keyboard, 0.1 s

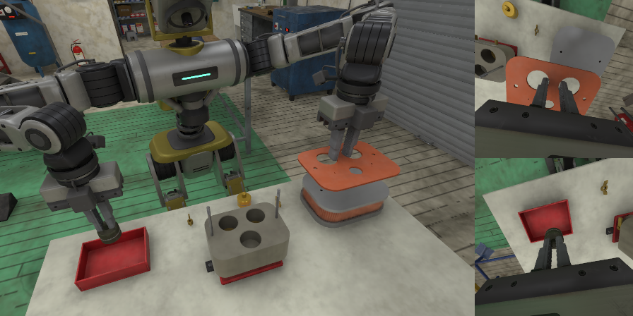R -269 380 322, 0 100 0, 95 0 30, 10. L 203 305 429, -1 100 0, 95 1 30, 22. Base. Camera 521, -2 59 81, 100 3 0

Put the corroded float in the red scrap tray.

R> a4 f11 w1 x10 L> x22
